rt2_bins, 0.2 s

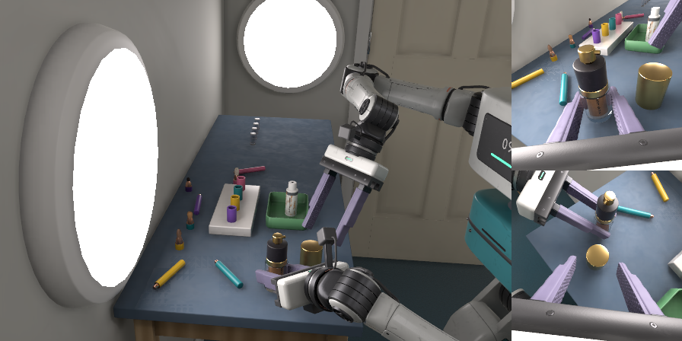R 458 -74 87, 44 26 -86, 52 -86 0, 70. L 563 -26 26, 32 -85 -42, -93 -36 0, 43. Base. Camera 703 761 590, -12 -91 -40, -99 12 2

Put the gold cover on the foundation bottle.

0 128 128 128 128 128 127 115 128 128 128 128 128 128 188 128 128 128
